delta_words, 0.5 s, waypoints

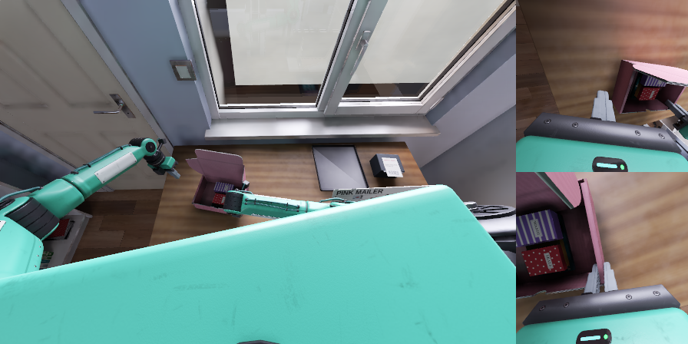R -76 830 275, 4 98 21, 98 0 -20, 9. L -382 757 412, 27 96 -7, 94 -28 -19, 0. Base. Head -12 60. Camera 889, 0 87 50, 100 0 0

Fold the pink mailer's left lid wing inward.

R down 1 away 1 tipaway 0 close 9 L right 27 down 1 away 88 tipnear 4 cw 1 tipright 11 B500500500
